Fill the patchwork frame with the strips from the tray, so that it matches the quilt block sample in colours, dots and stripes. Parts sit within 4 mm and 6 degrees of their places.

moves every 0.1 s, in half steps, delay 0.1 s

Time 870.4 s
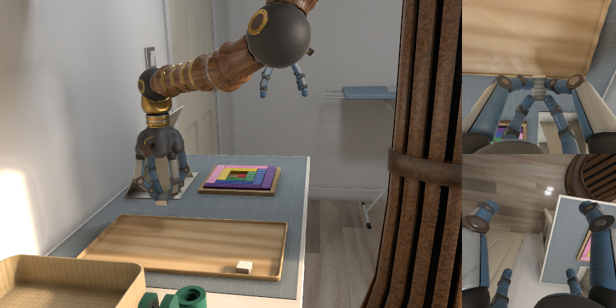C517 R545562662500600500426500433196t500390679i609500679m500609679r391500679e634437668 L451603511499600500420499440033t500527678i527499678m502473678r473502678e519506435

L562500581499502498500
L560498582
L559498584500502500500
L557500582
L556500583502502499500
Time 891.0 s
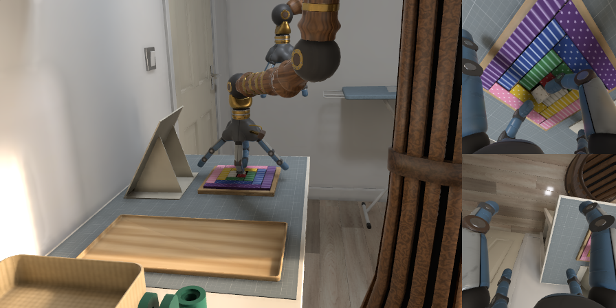C517 R545562663500600500426500433196t500390679i609500679m500609679r391500679e634437668 L502614582500600500481500402042t500531663i643500660m500469663r355500658e545519489

L503430493
L507420488
L514420481
L519426475
L523440470
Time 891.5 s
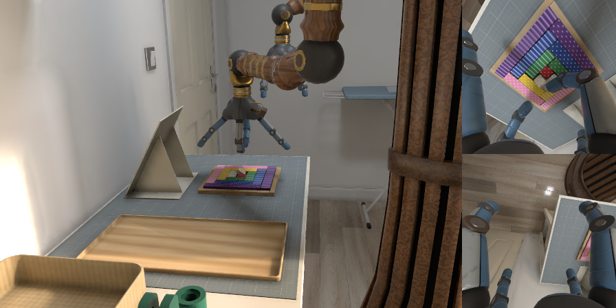C517 R545562663500600500426500433196t500390679i609500679m500609679r391500679e634437668 L504596580499600501481501402044t500532663i643500660m500468663r354500658e546520484

L526456468
L524474472
L519488478
L510496486
L503500493
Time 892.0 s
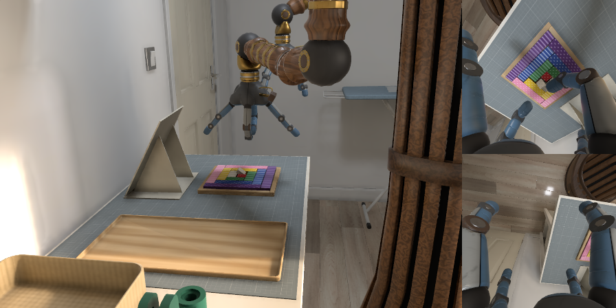C517 R545562663500600500426500433196t500390679i609500679m500609679r391500679e634437668 L510585573499600501481501402044t500532663i643500660m500468663r354500658e547520475

hold
hold
L491500504
L480504513
L476514528
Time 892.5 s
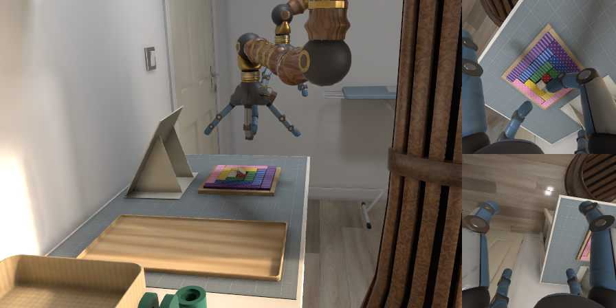C517 R545562663500600500426500433196t500390679i609500679m500609679r391500679e634437668 L509586574500600500481500402044t500532663i643500660m500468663r354500658e546520477

L479526543
L482542553500500500500
L484554554
L479564548
L473568535
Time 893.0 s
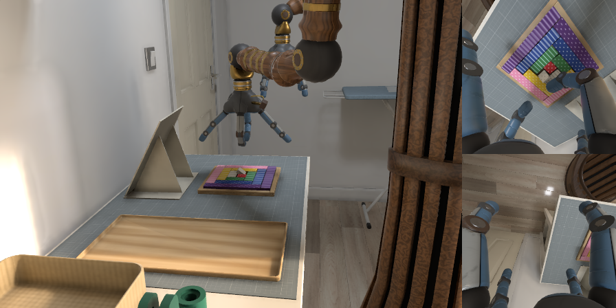C517 R545562663500600500426500433196t500390679i609500679m500609679r391500679e634437668 L503597588501600499481499402044t500532663i643500660m500468663r354500658e544519494

L468564517
L467552505
L473536499
L482524498
L491510497
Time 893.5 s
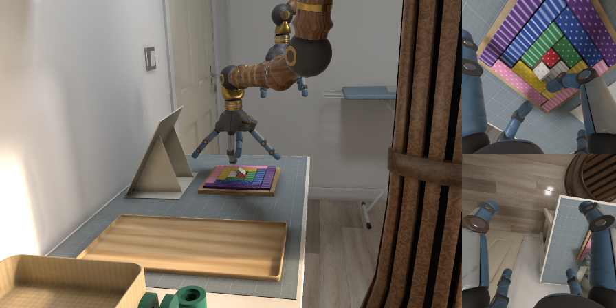C517 R545562663500600500426500433196t500390679i609500679m500609679r391500679e634437668 L495612592501600499481500402044t500532663i643500660m500468663r354500658e542517502

hold
L499500496500500500500
hold
hold
hold
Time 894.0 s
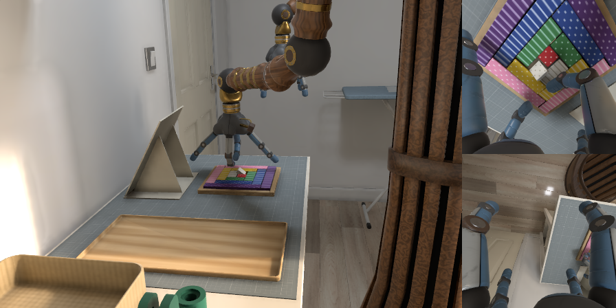C517 R545562663500600500426500433196t500390679i609500679m500609679r391500679e634437668 L495613592501600500481500402044t500532663i643500660m500468663r354500658e542517502

L501502497
L502508496
L502510496501500502500
L501510497
L501510497
L501508497
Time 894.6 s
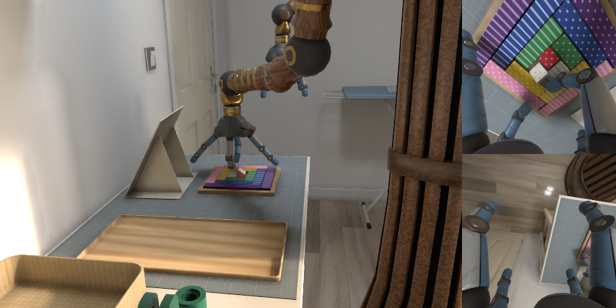C517 R545562663500600500426500433196t500390679i609500679m500609679r391500679e634437668 L495615592500600500481500402044t500532663i643500660m500468663r354500658e542517502

L505506497
L508504494
L510504493
L511502495
L511500498
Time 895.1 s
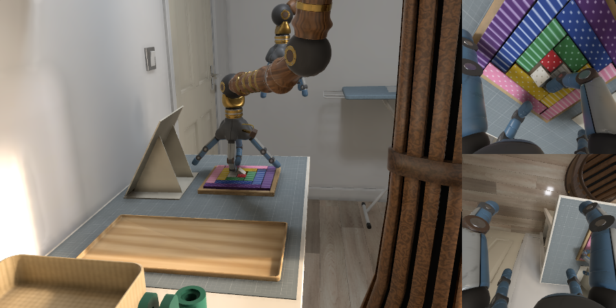C517 R545562663500600500426500433196t500390679i609500679m500609679r391500679e634437668 L497617591500600500481500402044t500532663i643500660m500468663r354500658e542517501

L508500497
L505500497
hold
hold
hold
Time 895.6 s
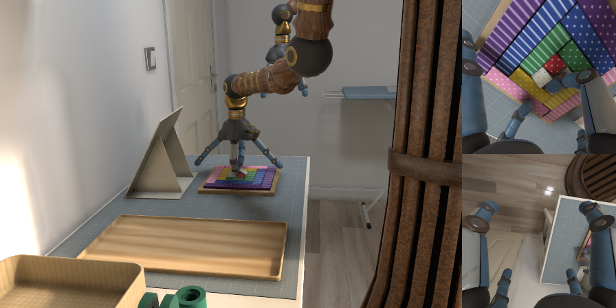C517 R545562663500600500426500433196t500390679i609500679m500609679r391500679e634437668 L498617591500600500481500402044t500532663i643500660m500468663r354500658e543518500

L503498498
hold
L503500498
L502500496
hold
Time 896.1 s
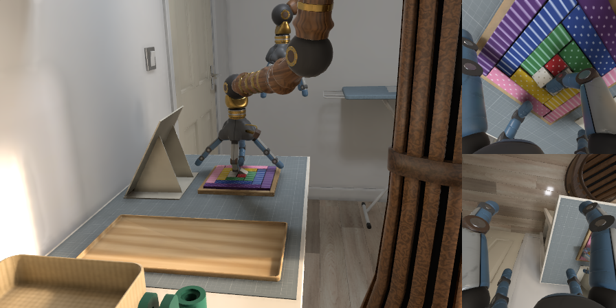C517 R545562663500600500426500433196t500390679i609500679m500609679r391500679e634437668 L499617591500600500481500402044t500532663i643500660m500468663r354500658e543518500

L501498497
L497498499
L494498499
L494494499
L496490498
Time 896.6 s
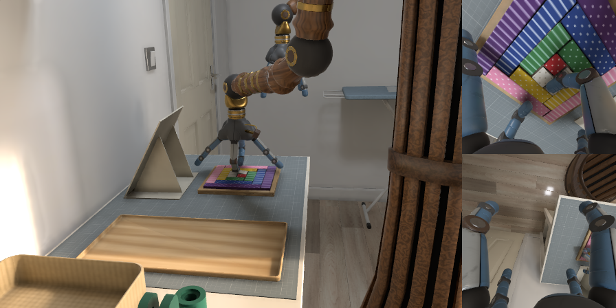C517 R545562663500600500426500433196t500390679i609500679m500609679r391500679e634437668 L498617591500600500481500402044t500532663i643500660m500468663r354500658e543518501

L496486498
L498486497
L501488497
L501488497
hold
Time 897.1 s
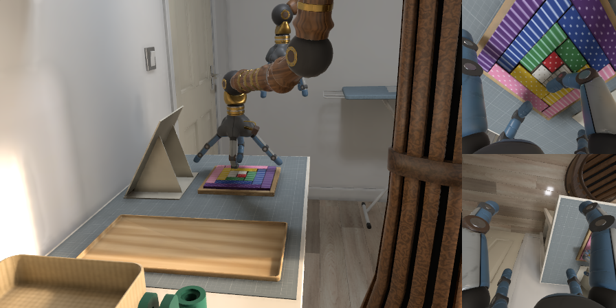C517 R545562663500600500426500433196t500390679i609500679m500609679r391500679e634437668 L498614591500600500481500402044t500532663i643500660m500468663r354500658e543518500

L501496497
hold
hold
L501486497
L501472497
L501458497
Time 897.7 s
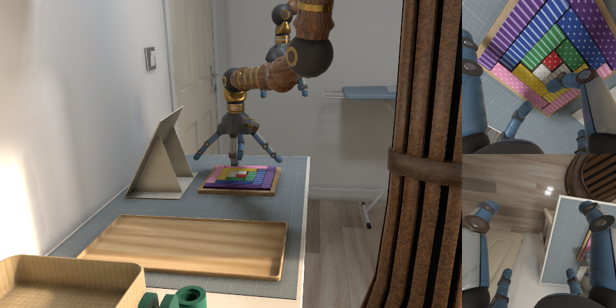C517 R545562663500600500426500433196t500390679i609500679m500609679r391500679e634437668 L498610591500600500481500402044t500532663i643500660m500468663r354500658e543518499

L501446497
L503430493
L507420488
L512420482
L519424475499500498500
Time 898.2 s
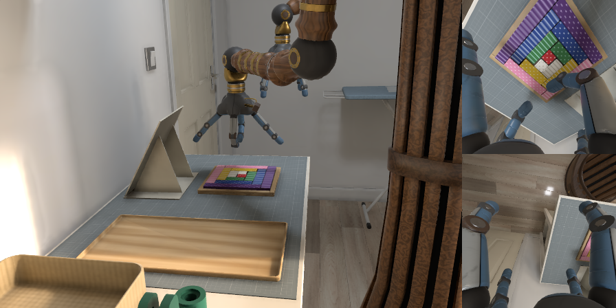C517 R545562663500600500426500433196t500390679i609500679m500609679r391500679e634437668 L499594590499600501481501402044t500532663i643500660m500468663r354500658e544519495

L524438472
L526456468
L524476472
L519490478
L508496487
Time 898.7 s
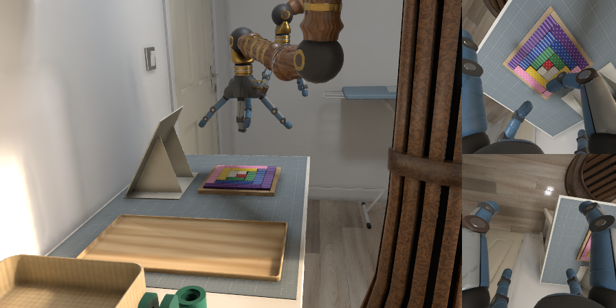C517 R545562663500600500426500433196t500390679i609500679m500609679r391500679e634437668 L506581582500600501481500402044t500532663i643500660m500468663r354500658e546520485

hold
hold
hold
hold
hold
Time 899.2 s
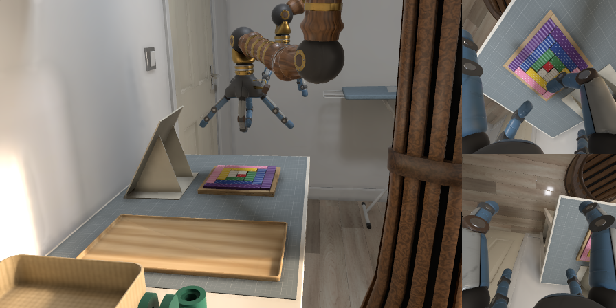C517 R545562663500600500426500433196t500390679i609500679m500609679r391500679e634437668 L506581582500600500481500402044t500532663i643500660m500468663r354500658e546520485

hold
hold
hold
hold
hold
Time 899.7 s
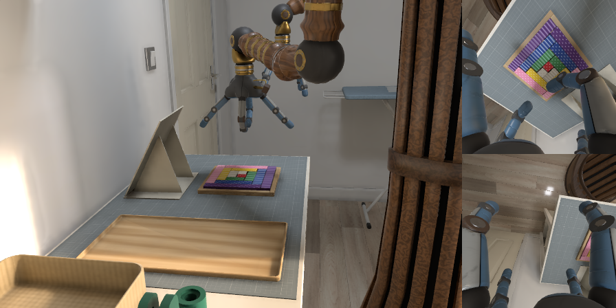C517 R545562663500600500426500433196t500390679i609500679m500609679r391500679e634437668 L506581582500600500481500402044t500532663i643500660m500468663r354500658e546520485

done
